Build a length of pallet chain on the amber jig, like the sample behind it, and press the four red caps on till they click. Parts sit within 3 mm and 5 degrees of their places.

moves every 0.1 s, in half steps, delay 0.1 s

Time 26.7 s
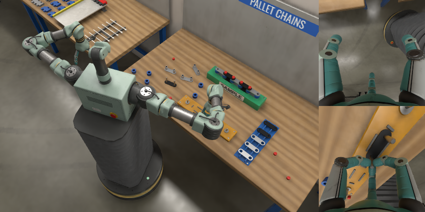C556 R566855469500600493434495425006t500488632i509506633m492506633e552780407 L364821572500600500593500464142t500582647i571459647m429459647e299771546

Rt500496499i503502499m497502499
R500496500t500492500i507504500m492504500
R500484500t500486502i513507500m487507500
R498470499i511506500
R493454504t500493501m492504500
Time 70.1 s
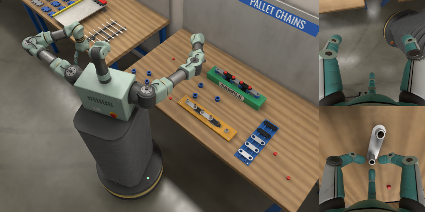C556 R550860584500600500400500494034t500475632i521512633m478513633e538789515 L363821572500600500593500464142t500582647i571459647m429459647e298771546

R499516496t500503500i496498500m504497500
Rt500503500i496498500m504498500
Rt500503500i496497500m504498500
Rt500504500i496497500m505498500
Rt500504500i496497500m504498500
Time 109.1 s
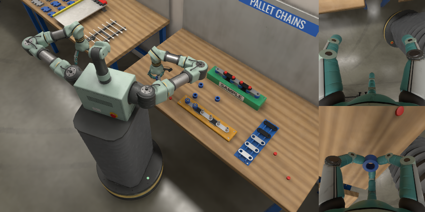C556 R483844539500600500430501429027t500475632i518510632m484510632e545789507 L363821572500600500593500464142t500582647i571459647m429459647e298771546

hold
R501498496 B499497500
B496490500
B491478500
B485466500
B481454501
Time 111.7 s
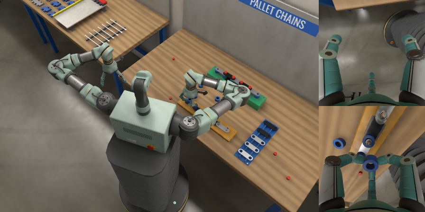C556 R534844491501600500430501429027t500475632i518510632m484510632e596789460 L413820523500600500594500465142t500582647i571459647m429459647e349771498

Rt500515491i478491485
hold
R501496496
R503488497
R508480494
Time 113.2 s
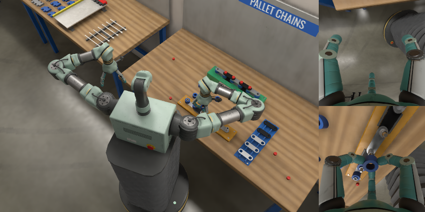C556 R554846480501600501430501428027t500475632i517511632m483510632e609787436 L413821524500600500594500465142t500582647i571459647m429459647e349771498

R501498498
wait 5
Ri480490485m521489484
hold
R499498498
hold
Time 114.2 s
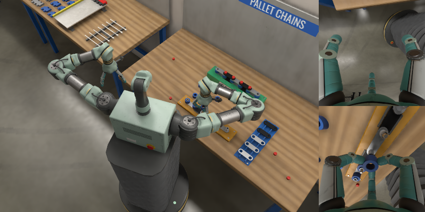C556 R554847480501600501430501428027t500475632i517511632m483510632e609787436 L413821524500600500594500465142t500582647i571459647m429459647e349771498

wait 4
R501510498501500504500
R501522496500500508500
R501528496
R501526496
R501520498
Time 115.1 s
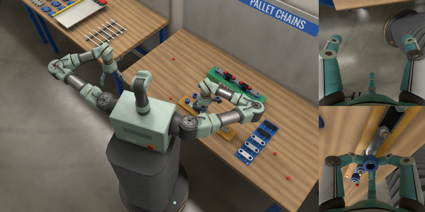C556 R554849479498600500430499428027t500475632i517511632m483510632e609790434 L413821524500600500594500465142t500582647i571459647m429459647e349771498

R501518498
R501518498
R501524498
R501526498
R501526498
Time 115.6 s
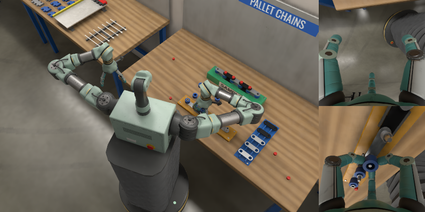C556 R554855479498600500430499428027t500475632i517511632m483510632e609792434 L413821524500600500594500465142t500582647i571459647m429459647e349771498

R499522498
R501516498
hold
R501502498
hold
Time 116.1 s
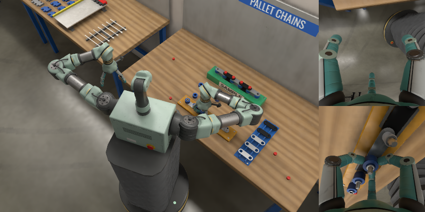C556 R554859479498600500430499428027t500475632i517511632m483510632e608795434 L413821524500600500594500465142t500582647i571459647m429459647e349771498

hold
R501500498t500508496i489494494m512494493
Rt500499500i499500500m501500500
Rt500498500i501501500m499501500
Rt500497500i502501500m498501500
Rt500496500i503502500m497502500
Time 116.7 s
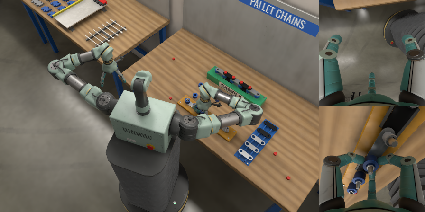C556 R554859480498600500430499428031t500473632i518512633m482511633e608795434 L413821524500600500594500465142t500582647i571459647m429459647e349771498

R501496498t500493501i508504500m491505500
R501482498t500491507i514507507m485509507
R501466498t500492508i512506507m487507507
R501450498t500495506m492504505
R505442504t500497503
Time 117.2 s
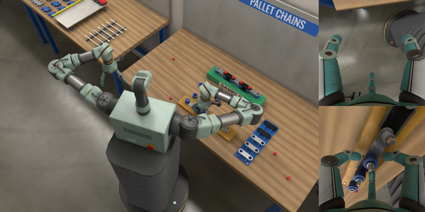C556 R554857480498600500430499429055t500464637i530518638m470518638e609794434 L413821524500600500594500465142t500582647i571459647m429459647e349771498

R523448521t500497502
R545464545t500500501
R568486568t500501499
R582502582499500498500t500502498
R591514589t500501499
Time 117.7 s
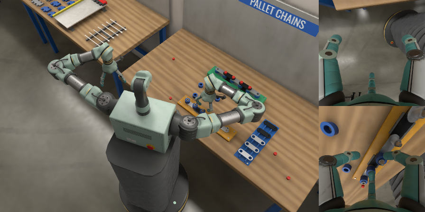C556 R562849488498600500430498428060t500462640i533519639m467519639e609788434 L413821524500600500594500465142t500582647i571459647m429459647e349771498

R591522589
R584530583
R573534571501502496500
R552532551
R531526530
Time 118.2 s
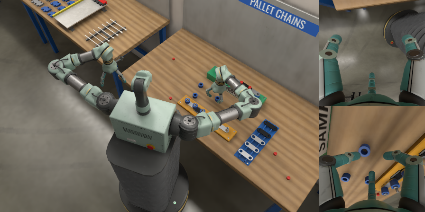C556 R580855507499600499430499429060t500462640i533519639m467519639e607788441 L413821524500600500594500465142t500582647i571459647m429459647e349771498

R513514512
R505506504
hold
hold
hold
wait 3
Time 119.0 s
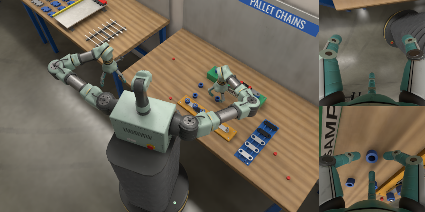C556 R583858510500600500429500429060t500462640i533519639m467519639e605790443 L413821524500600500594500465142t500582647i571459647m429459647e348771497

R499506498t500504496i496497494m505498494
R499516498502498501500t500505494
R498530499i496497494m504498494
R498538499i496498497m504497497
R498538499i496498499m504497499
R499530498t500501499i496498500
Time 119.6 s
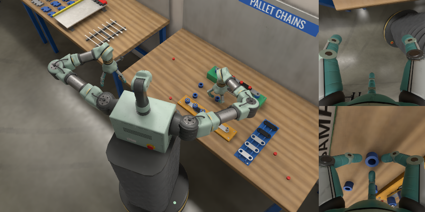C556 R583863510500600500430500428048t500467634i527516633m473516633e605793443 L413821524500600500594500465142t500582647i571459647m429459647e348771497

R501518498t500502499i496497500m504498500
R501506498t500503499i495497500m504498500
Rt500504500i495497500m504498500
Ri495498500m504498500
Rt500503500i495497500m504497500
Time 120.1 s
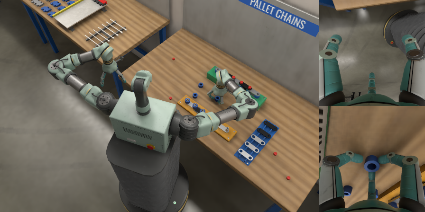C556 R583867510500600500430500428036t500471633i521512633m479512633e604795444 L413821524500600500594500465142t500582647i571459647m429459647e348771497

R501496496t500506500i495497500m504497500
R499486496i495497500m504497500
R501474490t500503498i496498497m504498497
R502462465t500508495i488493491m512493492
R506456437t500514491i481489484m519489485
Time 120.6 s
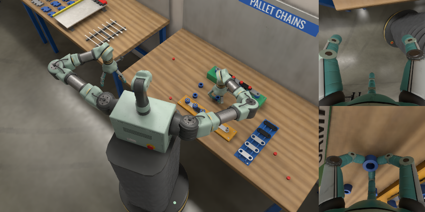C556 R582865510500600500430500428029t500474634i517510634m481511634e605794443 L413821524500600500594500465142t500582647i571459647m429459647e348771497

R507454404t500516490i480488483m520489484
R510456386t500515491
R509458376i480489484m519489485
R510460372
R510464372
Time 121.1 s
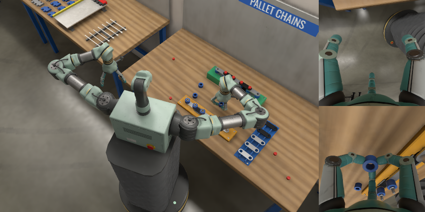C556 R584856491500600501430501428027t500475632i517509632m483511632e612789425 L413821524500600500594500465142t500582647i571459647m429459647e348771497

R510466372
R510470372
R509474371
R508482379
R506492393
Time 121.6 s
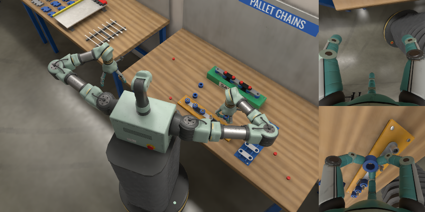C556 R587849460500600501430501429027t500475632i517509632m483511632e614783398 L413821524500600500594500465142t500582647i571459647m429459647e349771498

R505502424
R504510451
hold
hold
R499498498i479490484m518488486
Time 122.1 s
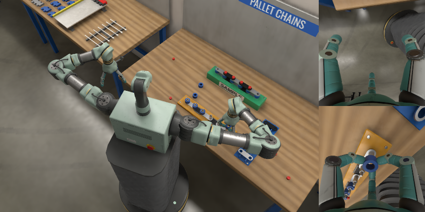C556 R588850447500600501430500428027t500475632i517509632m483511632e612779381 L413821524500600500594500465142t500582647i571459647m429459647e349771498

hold
hold
hold
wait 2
R498504499499500498500
R499510498
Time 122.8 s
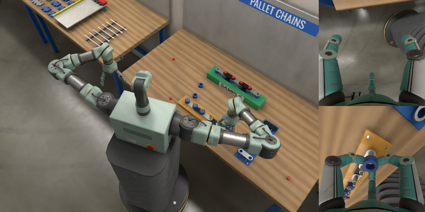C556 R588850447500600500430500428027t500475632i517510632m483511632e612779381 L413821524500600500594500465142t500582647i571459647m429459647e349771498

R497514497
R499512498501500498500
R499510498
R499512498
R499516498
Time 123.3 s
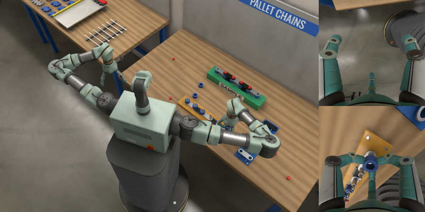C556 R588852447501600500430501428027t500475632i517510632m483511632e612780382 L413821524500600500594500465142t500582647i571459647m429459647e349771498

R498522499
R498524499
R498526499
R501520498
R501516498
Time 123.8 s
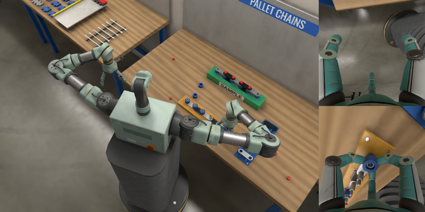C556 R588857447501600500430501428027t500475632i517510632m483511632e612781383 L413821524500600500594500465142t500582647i571459647m429459647e349771498

hold
hold
hold
Rt500511494i483493488m514490490
R499498498t500504498i494497497m505496497
Rt500499500i501500500m499500500
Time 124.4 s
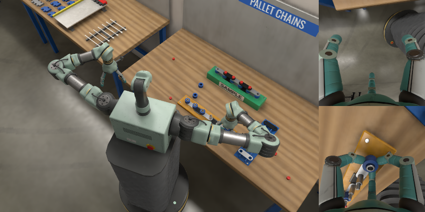C556 R588859447501600500430501428027t500475632i517510632m483511632e612781384 L413821524500600500594500465142t500582647i571459647m429459647e349771498

Rt500498500i502501500m498501500
Rt500497500i503502500m498502500
R501496498t500496500i503502500m497502500
R499484498t500491504i513508504m488507505
R498468499t500490508i513508507m487507508
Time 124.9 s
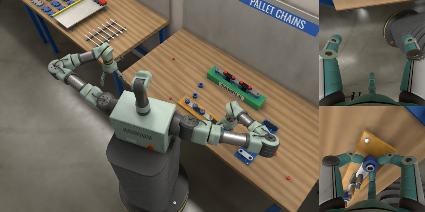C556 R588859446501600500430501428035t500470632i520512633m480513632e612781383 L413821524500600500594500465142t500582647i571459647m429459647e349771498

R494446507t500494506
R488434519
R471434550
R452448580t500498501e519510608
R438464605t500499500e519512643
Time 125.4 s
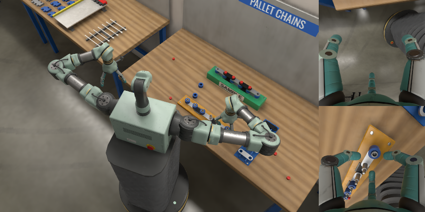C556 R585848451501600500430501429059t500463639i533519639m468519640e613780385 L413820523500600500594500465142t500582647i571459647m429459647e349771498

R433478614t500500499
R432490618t500501500
R430498617t500500501
R431504615t500499501
R431508615501500502500
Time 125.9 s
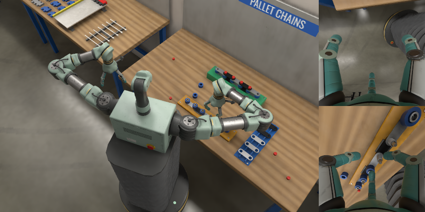C556 R571845477501600500430501428059t500462640i533519639m468519640e614783418 L413821524500600500594500465142t500582647i571459647m429459647e349771498

R431512615
R433516616
R433522614
R436528612
R439536601
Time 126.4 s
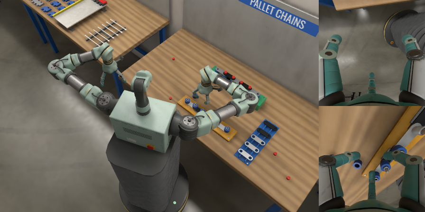C556 R556849502500600499430500429060t500462640i533519639m468519640e604788448 L413821524500600500594500465142t500582647i571459647m429459647e349771498

R447540587
R464538558
R480532534
R494520513
R499508502
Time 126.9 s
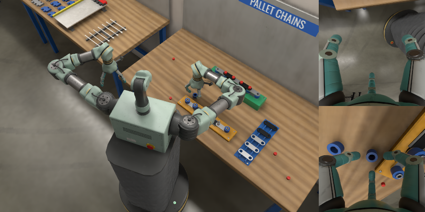C556 R546857518501600500430500428060t500462640i533519639m468519640e592793464 L413821524500600500594500465142t500582647i571459647m429459647e348771497

hold
hold
hold
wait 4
R501506496t500502498i496498495m503498495
R501516496t500506494i496497494m504498494
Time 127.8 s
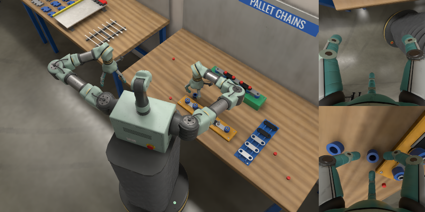C556 R546858518500600500430500428060t500462640i533519639m468519640e591794464 L413821524500600500594500465142t500582647i571459647m429459647e348771497

R502532494499502502500t500505494i496497494m504498494
R501540496i496498497m504498497
R499538496i496498498m504497498
R499530496t500501499i496498500m504497499
R501516496t500502499i496497500m503498499
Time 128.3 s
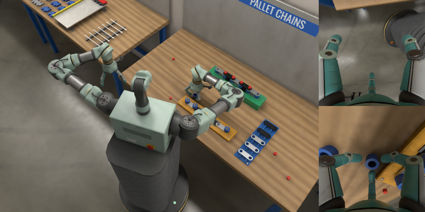C556 R546865518500600500429499429046t500467633i526515633m474515633e591798463 L413821524500600500594500465142t500582647i571459647m429459647e348771497

Rt500503499i496497500m505497500
Rt500504500i495497500
Ri495498500m504498500
Ri495498500m504497500
R501494498t500506500i495497500m505497500
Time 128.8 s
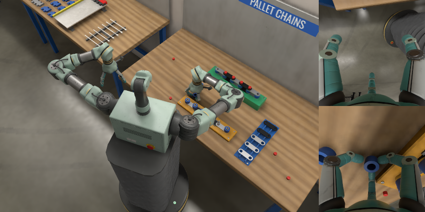C556 R546867518500600500430500429034t500472633i520512633m479512633e590800463 L413821524500600500594500465142t500582647i571459647m429459647e348771497

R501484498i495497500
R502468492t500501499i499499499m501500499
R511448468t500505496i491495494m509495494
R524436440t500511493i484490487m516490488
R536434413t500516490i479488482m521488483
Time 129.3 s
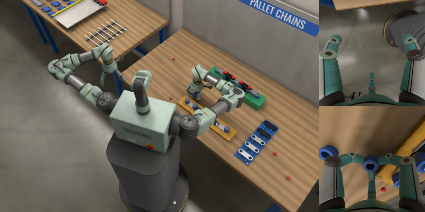C556 R547861515500600500430500429028t500474632i517510633m482510632e592797462 L413821524500600500594500465142t500582647i571459647m429459647e348771497

R542440393t500515491i480489484m520489484
R544448384m519489485
R546456378t500515492
R548462379
R548468379
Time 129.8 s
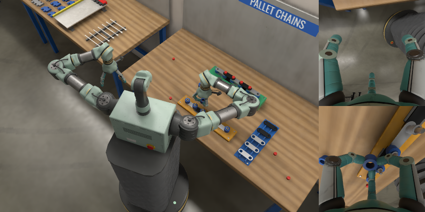C556 R555850495500600501430500429027t500475632i516510632m483510632e605790445 L413821524500600500594500465142t500582647i571459647m429459647e348771497

R544478384
R539486397
R528498425
R518506453
R509508478
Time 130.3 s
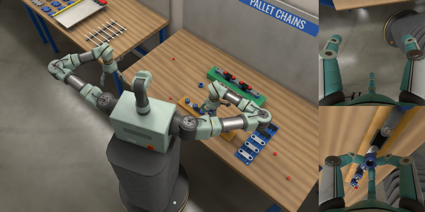C556 R565846470500600500429500429027t500475632i516510632m483510632e613786420 L413820523500600500594500465142t500582647i571459647m429459647e349771498

hold
hold
hold
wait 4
R499504498502500501500
R497510495503500503500
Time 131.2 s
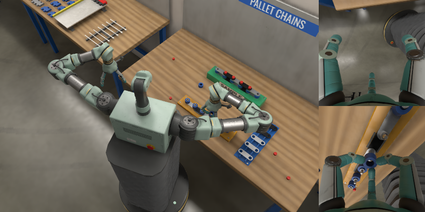C556 R566847469500600500430500429027t500475632i516510632m483510632e614786417 L413821524500600500594500465142t500582647i571459647m429459647e349771498

R498516493
R499516496
R499520498
R499522498
R499526498
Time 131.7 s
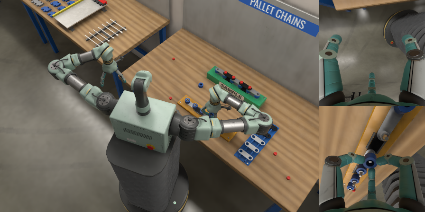C556 R566850468498600501430500429027t500475632i516510632m483510632e614788416 L413821524500600500594500465142t500582647i571459647m429459647e349771498

R501526498
R501522498
R501516498
Rt500516490i481488485
hold
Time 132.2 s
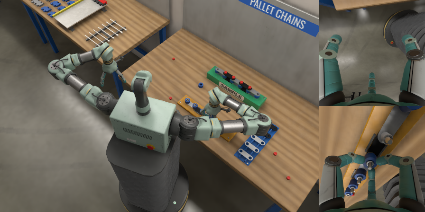C556 R566856468498600501429499429027t500475632i516510632m483510632e613790416 L413821524500600500594500465142t500582647i571459647m429459647e349771498

hold
Rt500508496i490493494m511494494
R501496498t500500501i499500500m501500500
Rt500498500i501501500m499501500
Rt500497500i503502500m497502500
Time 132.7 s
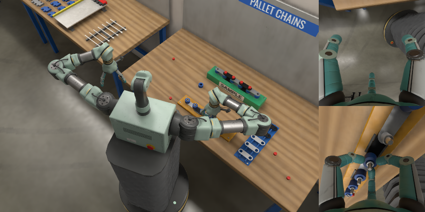C556 R566856468498600501430499429027t500474633i516510632m483510632e613790416 L413821524500600500594500465142t500582647i571459647m429459647e349771498

Rt500496499i504502500m496502500
R499496498t500493500i509505500m492505500
R499484498t500492505i514508507m487508507
R498468499t500493506
R498452508i509504506m492505506
